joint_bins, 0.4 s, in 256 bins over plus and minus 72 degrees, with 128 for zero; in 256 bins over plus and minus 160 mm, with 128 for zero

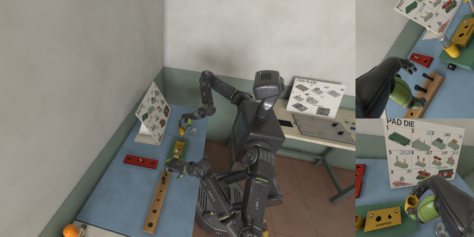R joints 104 30 -101 133 55 -93 145, 424 -51 1002, 24 34 -91, 84 -55 1, 26, tips 15 25 124, 24 66 126, 6 66 125, -10 42 56, -22 42 51. L joints 18 67 -12 135 55 -65 17, 427 254 969, 27 3 -96, -84 50 -22, 70, tips 15 -4 124, 23 -89 125, 6 -89 126, -10 -40 66, -22 -39 59. Torso joints 400. Base. Camera 363 718 1758, 10 -75 -66, -98 -18 6

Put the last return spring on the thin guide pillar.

120 126 118 127 114 131 134 30 128 128 128 128 128 128 128 128 128 128 128 128 128 128 128 129 128 128 128 129 128 128 186 128 128 128 128 128 128 128 128 128 128 128 128 128 128 128 127 128 128 128
